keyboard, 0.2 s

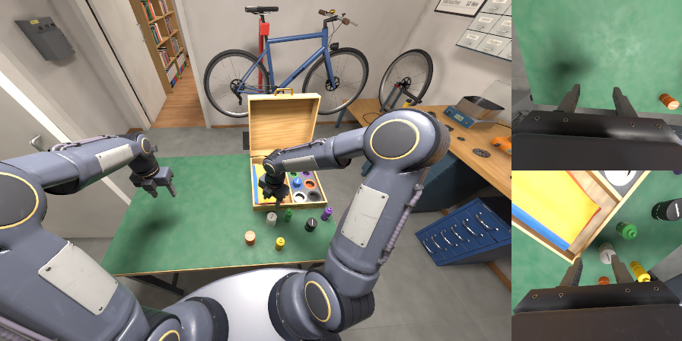R 66 605 377, 0 100 1, 75 0 -66, 51. L -336 523 356, -1 100 0, 100 1 6, 58. Base. Head -12 48. Camera 1596, 0 74 67, 100 0 0

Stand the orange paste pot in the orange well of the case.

R> a21 f1 s28
